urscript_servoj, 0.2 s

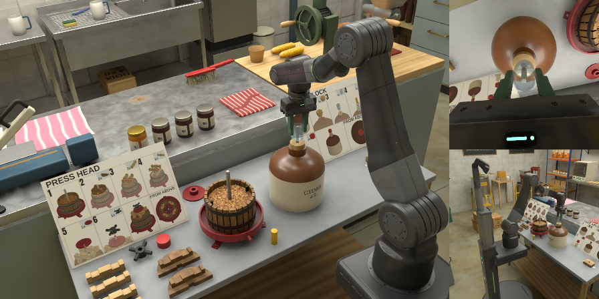R joints -4 37 76 0 67 11, 595 -23 1054, 0 0 -100, 11 99 0, 39. Torso joints 510. Base. Camera -474 692 1828, 77 -32 -55, -42 -90 -7
servoj([-0.0784, 0.6441, 1.3261, 0.0024, 1.1724, 0.1842])
rq_move(166)
set_torso([0.510])
set_base([0.000, 0.000, 0.0000])

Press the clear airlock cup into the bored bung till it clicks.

servoj([-0.0772, 0.6600, 1.3431, 0.0026, 1.1390, 0.1830])
rq_move(189)
set_base([0.000, 0.000, 0.0001])
